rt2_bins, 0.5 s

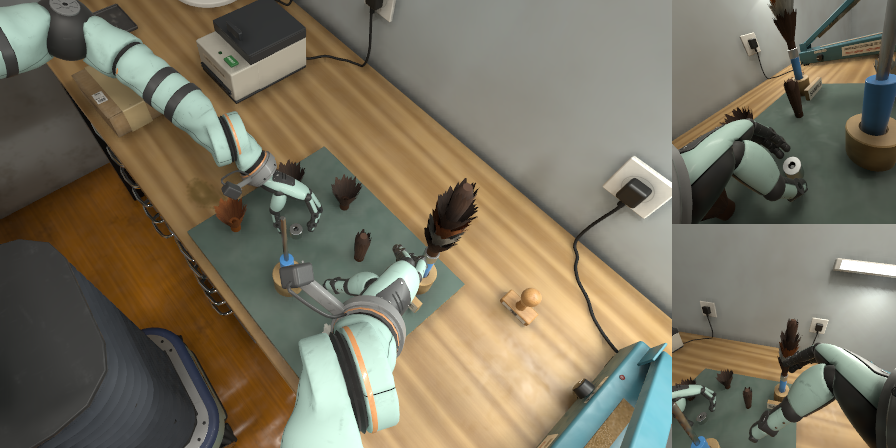R 507 -252 285, 9 60 -79, 99 -14 1, 80, tips 13 -7 104, 18 86 105, 3 86 105. L 537 -41 39, -19 -40 -90, -90 43 0, 39, tips 13 -14 104, 18 -66 105, 4 -66 105. Base. Camera 336 -392 764, 32 38 -87, 82 -57 5

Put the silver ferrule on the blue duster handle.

0 128 128 128 128 128 128 4 128 128 128 128 128 128 128 128 128 127 127 126 128 128 128 174 128 124 128 128 135 128 128 135 128 128 128 128
